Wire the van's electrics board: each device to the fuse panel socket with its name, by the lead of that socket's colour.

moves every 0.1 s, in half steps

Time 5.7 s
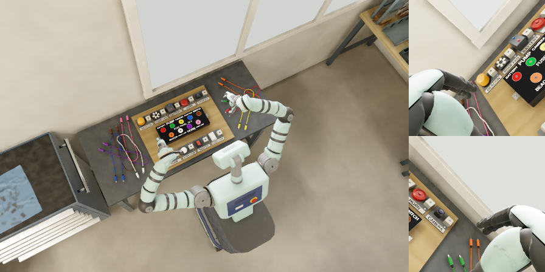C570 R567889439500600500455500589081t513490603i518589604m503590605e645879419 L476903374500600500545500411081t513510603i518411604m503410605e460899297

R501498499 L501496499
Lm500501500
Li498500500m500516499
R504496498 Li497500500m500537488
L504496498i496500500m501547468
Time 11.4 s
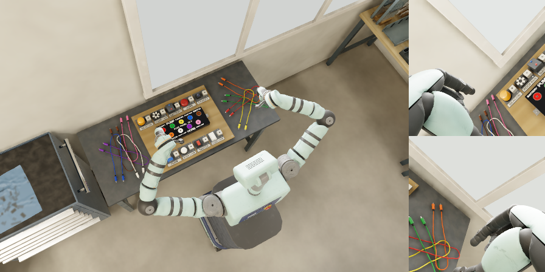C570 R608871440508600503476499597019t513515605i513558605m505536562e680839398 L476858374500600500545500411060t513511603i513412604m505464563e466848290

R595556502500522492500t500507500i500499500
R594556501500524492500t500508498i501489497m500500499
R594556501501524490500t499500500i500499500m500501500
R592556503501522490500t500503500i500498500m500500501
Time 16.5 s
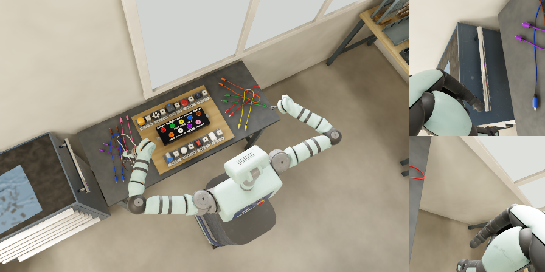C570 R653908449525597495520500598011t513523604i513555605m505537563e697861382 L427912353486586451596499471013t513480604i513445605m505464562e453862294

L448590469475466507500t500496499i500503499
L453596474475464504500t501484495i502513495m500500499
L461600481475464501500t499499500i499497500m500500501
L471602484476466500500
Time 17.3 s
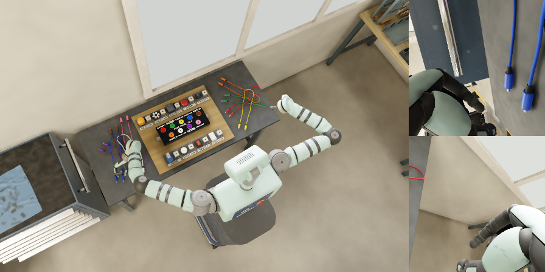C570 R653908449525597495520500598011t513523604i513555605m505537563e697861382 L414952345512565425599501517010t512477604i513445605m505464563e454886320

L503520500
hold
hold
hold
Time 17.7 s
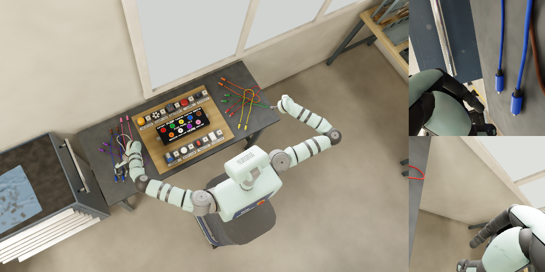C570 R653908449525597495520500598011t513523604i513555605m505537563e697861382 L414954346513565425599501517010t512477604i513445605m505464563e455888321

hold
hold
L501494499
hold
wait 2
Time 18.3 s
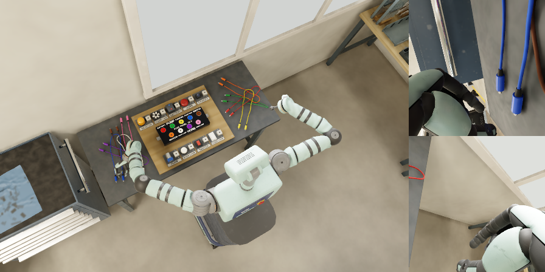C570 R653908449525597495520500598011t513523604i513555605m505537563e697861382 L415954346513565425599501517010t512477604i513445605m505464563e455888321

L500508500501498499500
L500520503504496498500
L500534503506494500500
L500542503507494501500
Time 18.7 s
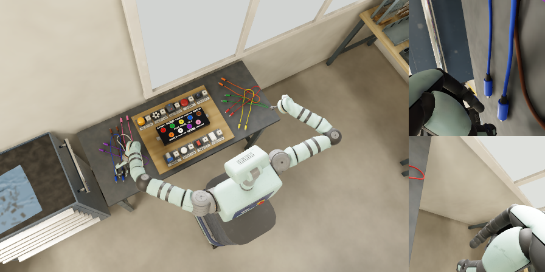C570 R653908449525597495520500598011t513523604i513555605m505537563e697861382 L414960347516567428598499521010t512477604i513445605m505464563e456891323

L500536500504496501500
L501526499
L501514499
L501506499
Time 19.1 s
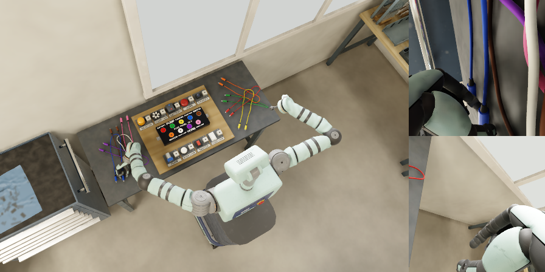C570 R653908449525597495520500598011t513523604i513555605m505537563e697861382 L414966347516568428598499522010t512477604i513445605m505464563e458896325

hold
Li500499500
hold
hold
Lt501496500i501505500
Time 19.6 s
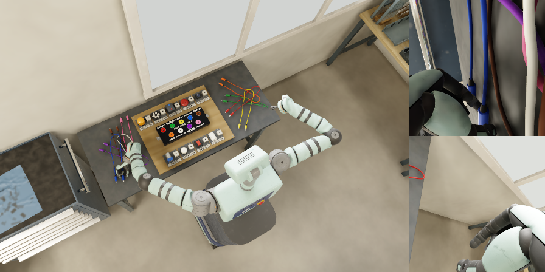C570 R653908449525597495520500598011t513523604i513555605m505537563e697861382 L415966347516568428598500522010t512477604i512445605m505464563e458896325

hold
Li501505500
Lt500497501i501507500
Lt500497500i501508499
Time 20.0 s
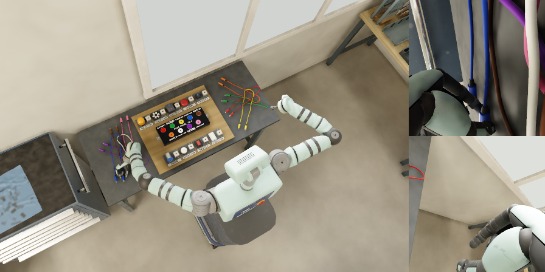C570 R653908449525597495520500598011t513523604i513555605m505537563e697861382 L414966347516568428598500522005t512473605i513447607m505464563e458896325

Lt500496500i501509499
Lt500495500i501510499
Lt500497499i501508498
Lt501489496i503516494m500500498
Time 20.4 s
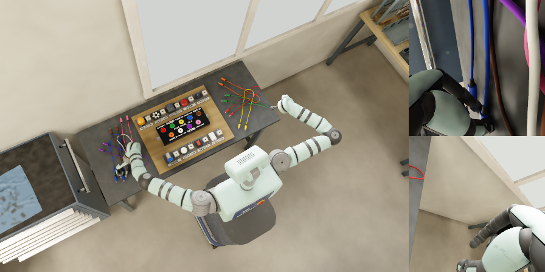C570 R653908449525597495520500598011t513523604i513555605m505537563e697861382 L414965347516568428598500522002t512471605i513449607m505464563e458896325

Lt503481492i505524489m500500497
L503498497t503478490i505526487
L503490497t503478491i505526488m500500497
L501478499
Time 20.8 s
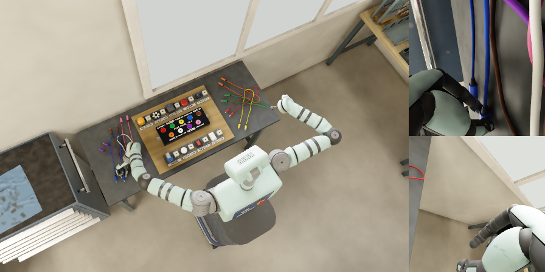C570 R653908449525597494520500598011t513523604i513555605m505537563e697861382 L414964347516568428598500522001t513471604i513452606m505463559e457895325

L500466497t502484494i503518493m500500497
L503456497t501489497i502512496
L501444499m500500497
L501448499t501488496
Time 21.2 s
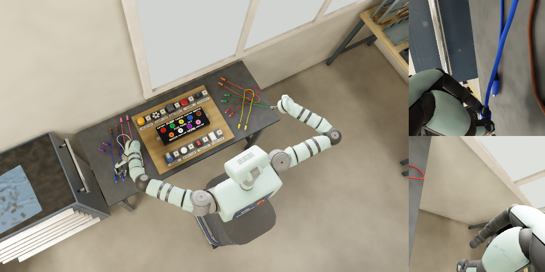C570 R653908449525597495520500598011t513523604i513555605m505537563e697861382 L414956347516568429598500522002t513471605i514451606m505463556e455889322

L501460499m500500498
L500474497m500500498
hold
Lm500499498
Lt502488496
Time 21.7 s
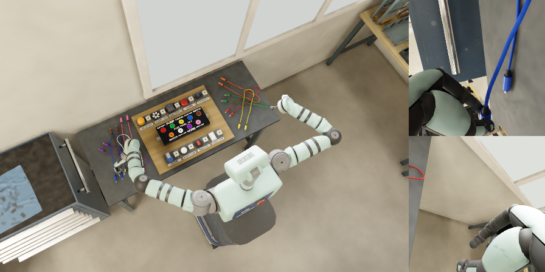C570 R653908449525597495520500598011t513523604i513555605m505537563e697861382 L414950347516568429598499522002t513471605i514451606m505463553e455886321

L501496499
L503484497502500504500
L503464497502502510500
L504434498504508520500
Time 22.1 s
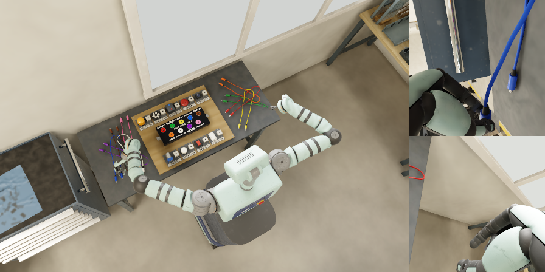C570 R653908449525597495520500598011t513523604i513555605m505537563e697861382 L414947347513569429598503521002t513471605i514451606m505462553e454883319

L504404498506514532500
L506386500506518541500t502487496i502514495
L506380503508520545500t502485495i503516494
Re497496503 L504378504509522546500t502483493i503519492e508422470
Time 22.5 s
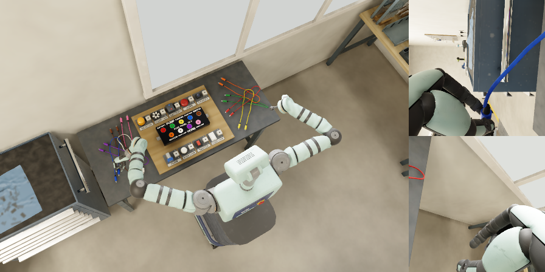C570 R653908449525597495520500598011t513523604i513555605m505537563e697861382 L414927347488573433596526510002t513471605i514451606m505462553e453868311

L500378506511524545500t502481492i502521491e513424474
L498378509512524543500t503479491i502523489e511444467
L498382509512526543500t503477490i503525488e508462459
L495384509513528545500t504477490
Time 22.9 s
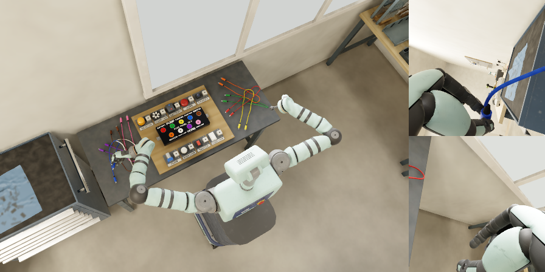C570 R653908449525597494520500598011t513523604i513555605m505537563e697861382 L413901350451569446582556498001t513471604i514451606m505462553e455854302

L493382510515528543500i504524488
L492382509515528543500
L492384509516530545500
L491382510518532543500
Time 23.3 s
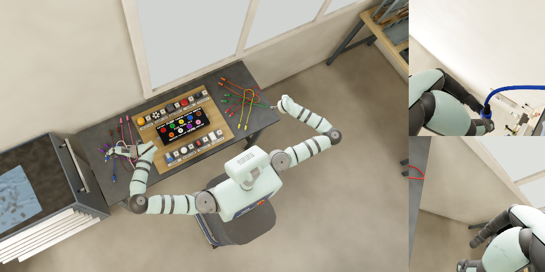C570 R653908449525597495520500598011t513523604i513555605m505537563e697861382 L411871353419550471555583490001t513471604i514452606m505462553e456852291

L491382510516532542500
L491382510512526535500
L489382512507516522500
L488380513503508511500
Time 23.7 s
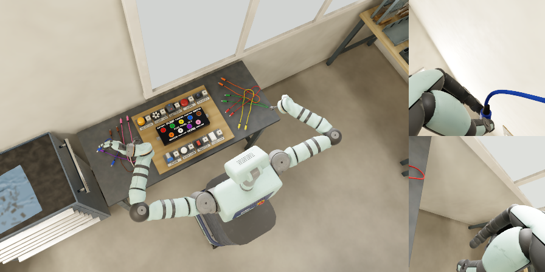C570 R653908449525597495520500598011t513523604i513555605m505537563e697861382 L408845357405531491532594491001t513471604i513452606m505462553e458851283

L488378516e508472518
L489378515e510466525
L491380513e510466531
L491390513e510468536
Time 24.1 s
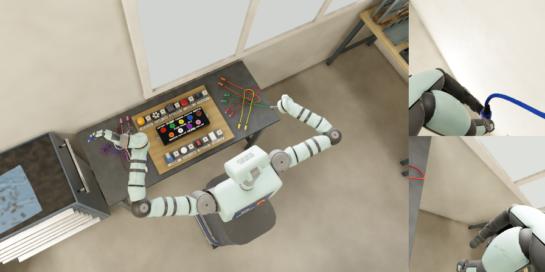C570 R653908449525597495520500598011t513523604i513555605m505537563e697861382 L405819361405530492530595491001t513471604i513452606m505462553e460844288

L492406512e512470535
L495428509
L496448504
L497468500
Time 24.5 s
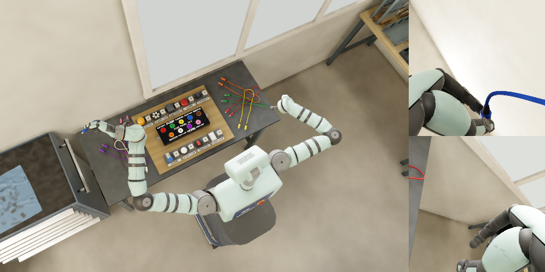C570 R653908449525597495520500598011t513523604i513555605m505537563e697861382 L404804363405530492530595491001t513471604i513452606m505462553e462839294

hold
hold
hold
L501498499
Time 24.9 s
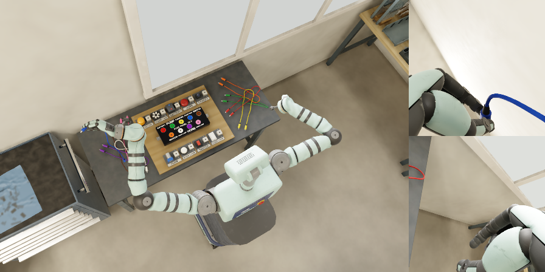C570 R653908449525597495520500598011t513523604i513555605m505537563e697861382 L403802363405529493530595491001t513471604i513452606m505462553e462838295

hold
hold
hold
hold
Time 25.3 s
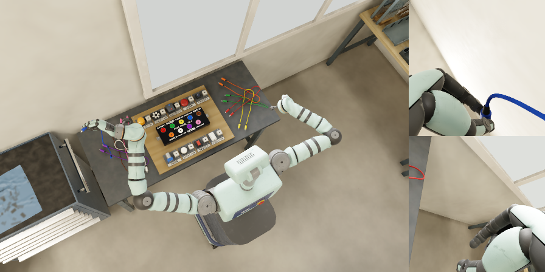C570 R653908449525597495520500598011t513523604i513555605m505537563e697861382 L404802364405529493530595491001t513471604i513452606m505462553e462838295

hold
hold
hold
hold
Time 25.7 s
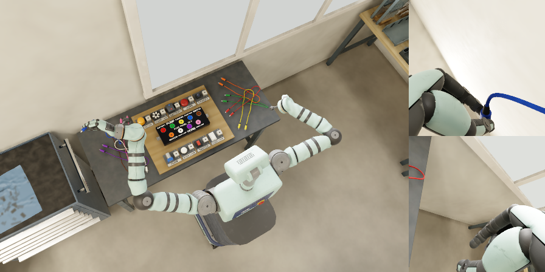C570 R653908449525597495520500598011t513523604i513555605m505537563e697861382 L404802364405529493530595491001t513471604i513452606m505462553e462838295

hold
hold
hold
hold
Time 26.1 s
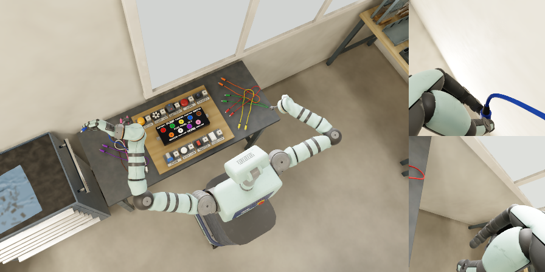C570 R653908449525597495520500598011t513523604i513555605m505537563e697861382 L404802364405529493530595491001t513471604i513452606m505462553e462838295

hold
hold
hold
hold
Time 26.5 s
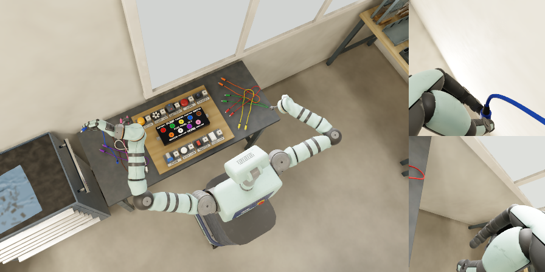C570 R653908449525597495520500598011t513523604i513555605m505537563e697861382 L404802364405529493530595491001t513471604i513452606m505462553e462838295

hold
hold
hold
hold
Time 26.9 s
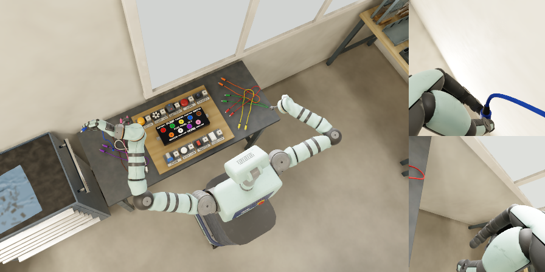C570 R653908449525597495520500598011t513523604i513555605m505537563e697861382 L404802364405529493530595491001t513471604i513452606m505462553e462838295

hold
Lt504476490i504523490
hold
hold
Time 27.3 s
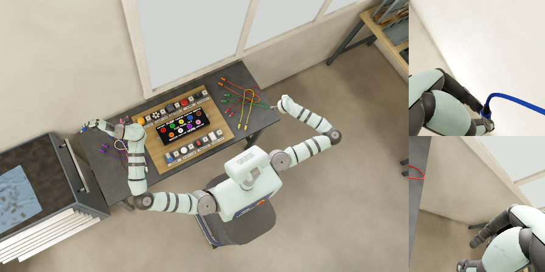C570 R653908449525597495520500598011t513523604i513555605m505537563e697861382 L404802364405529493530595491001t513470604i514451606m505462553e462838295

hold
Li504524489
hold
hold
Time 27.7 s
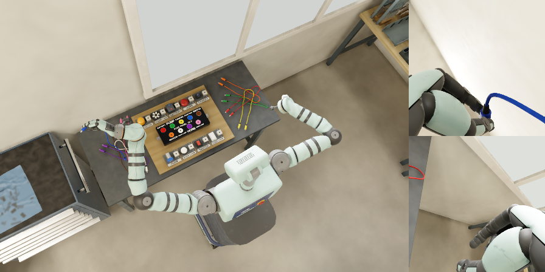C570 R653908449525597495520500598011t513523604i513555605m505537563e697861382 L404802364405529493530595491001t513470604i514451606m505462553e462838295

hold
hold
hold
hold
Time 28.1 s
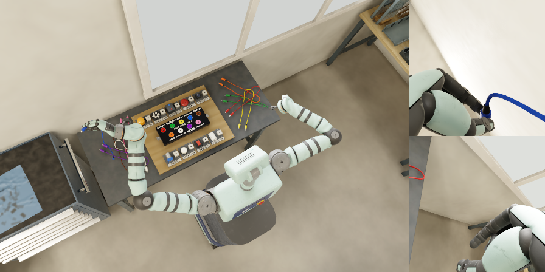C570 R653908449525597495520500598011t513523604i513555605m505537563e697861382 L404802364405529493530595491001t513470604i514451606m505462553e462838295

hold
hold
hold
hold
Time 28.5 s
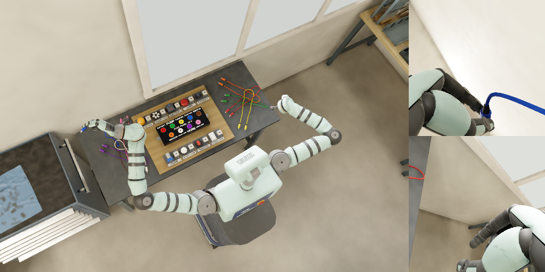C570 R653908449525597495520500598011t513523604i513555605m505537563e697861382 L404802364405529493530595491001t513470604i514451606m505462553e462838295

hold
hold
hold
hold
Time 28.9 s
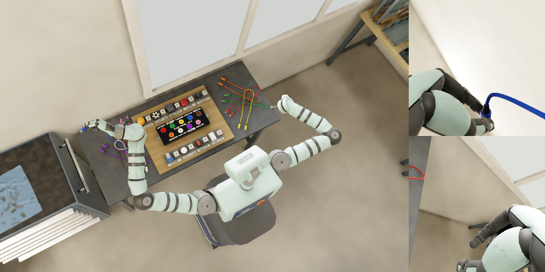C570 R653908449525597495520500598011t513523604i513555605m505537563e697861382 L404802364405529493530595491001t513470604i514451606m505462553e462838295

hold
hold
hold
hold
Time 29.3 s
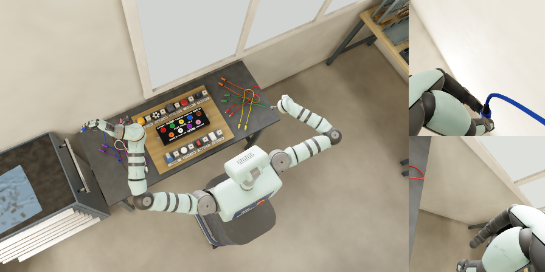C570 R653908449525597495520500598011t513523604i513555605m505537563e697861382 L404802364405529493530595491001t513470604i514451606m505462553e462838295

hold
hold
hold
hold
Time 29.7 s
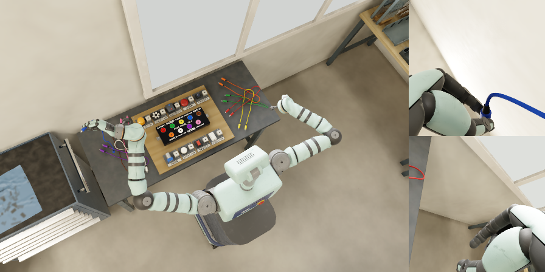C570 R653908449525597495520500598011t513523604i513555605m505537563e697861382 L404802364405529493530595491001t513470604i514451606m505462553e462838295

hold
hold
hold
hold
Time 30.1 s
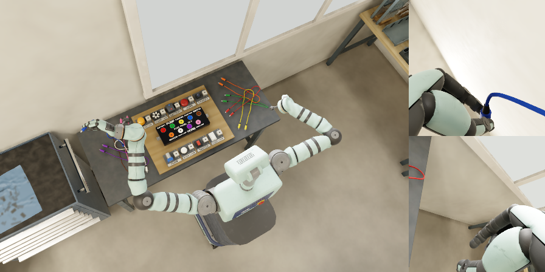C570 R653908449525597495520500598011t513523604i513555605m505537563e697861382 L404802364405529493530595491001t513470604i514451606m505462553e462838295

hold
hold
hold
hold
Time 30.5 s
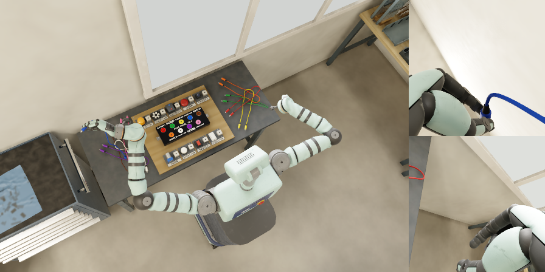C570 R653908449525597495520500598011t513523604i513555605m505537563e697861382 L404802364405529493530595491001t513470604i514451606m505462553e462838295

hold
hold
hold
hold
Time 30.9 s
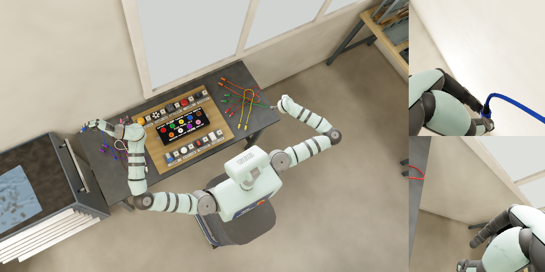C570 R653908449525597495520500598011t513523604i513555605m505537563e697861382 L404802364405529493530595491001t513470604i514451606m505462553e462838295

hold
hold
hold
Lt505477490
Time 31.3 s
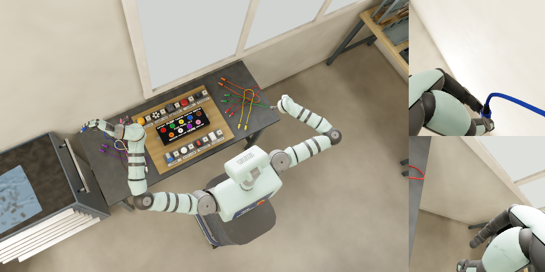C570 R653908449525597495520500598011t513523604i513555605m505537563e697861382 L404802364405529493530595491001t513470604i514451606m505462553e462838295

hold
hold
hold
hold
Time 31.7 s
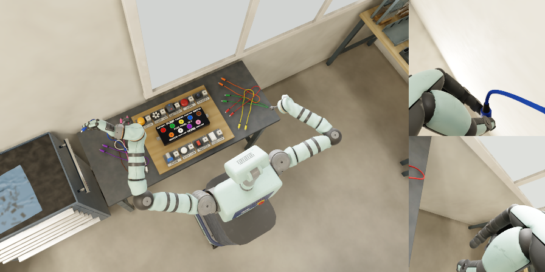C570 R653908449525597495520500598011t513523604i513555605m505537563e697861382 L404802364405529493530595491001t515470604i514451606m505462553e462838295

hold
hold
hold
hold
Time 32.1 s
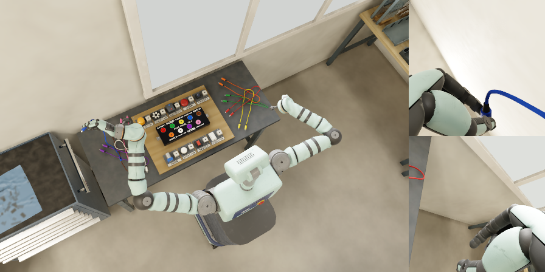C570 R653908449525597495520500598011t513523604i513555605m505537563e697861382 L404802364405529493530595491001t515470604i514451606m505462553e462838295

hold
hold
Lt501477490i504524488
hold
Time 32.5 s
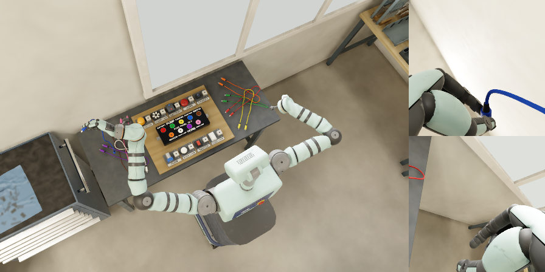C570 R653908449525597495520500598011t513523604i513555605m505537563e697861382 L404802364405529493530595491001t515470604i514451606m505462553e462838295

hold
hold
hold
hold
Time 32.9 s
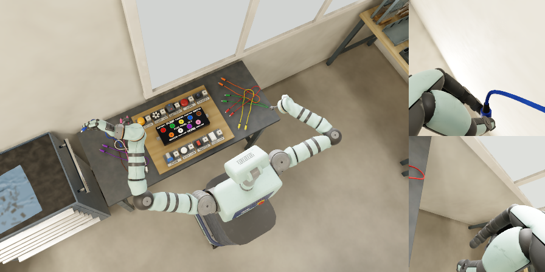C570 R653908449525597495520500598011t513523604i513555605m505537563e697861382 L404802364405529493530595491001t515470604i514451606m505462553e462838295

hold
hold
hold
hold
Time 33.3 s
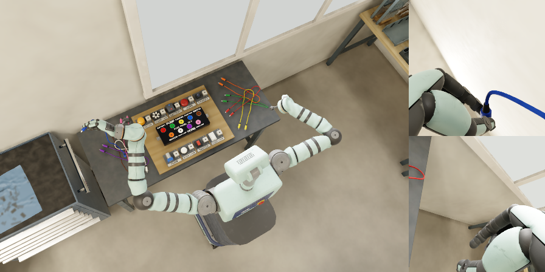C570 R653908449525597495520500598011t513523604i513555605m505537563e697861382 L404802364405529493530595491001t515470604i514451606m505462553e462838295

hold
hold
hold
hold
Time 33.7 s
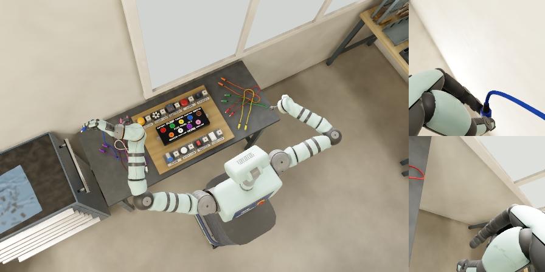C570 R653908449525597495520500598011t513523604i513555605m505537563e697861382 L404802364405529493530595491001t515470604i514451606m505462553e462838295

hold
hold
hold
hold
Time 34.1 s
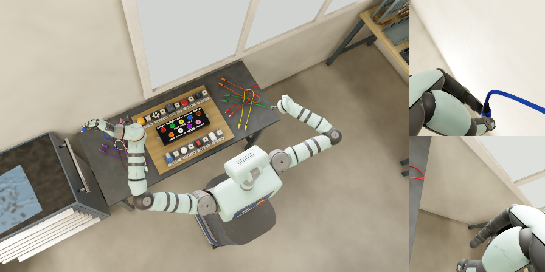C570 R653908449525597495520500598011t513523604i513555605m505537563e697861382 L404802364405529493530595491001t515470604i514451606m505462553e462838295

hold
hold
hold
hold
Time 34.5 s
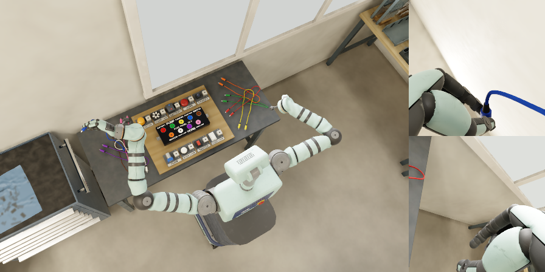C570 R653908449525597495520500598011t513523604i513555605m505537563e697861382 L404802364405529493530595491001t515470604i514451606m505462553e462838295

hold
hold
Lt500477490
hold
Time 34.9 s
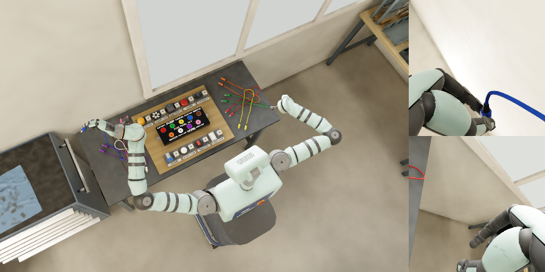C570 R653908449525597495520500598011t513523604i513555605m505537563e697861382 L404802364405529493530595491001t514470604i514451606m505462553e462838295

hold
hold
hold
hold
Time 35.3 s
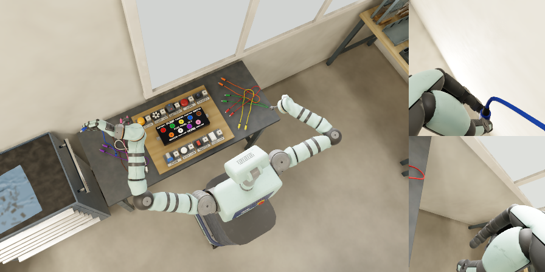C570 R653908449525597495520500598011t513523604i513555605m505537563e697861382 L404802364405529493530595491000t511470604i514451606m505462553e462838295

Lt506478490
hold
hold
hold
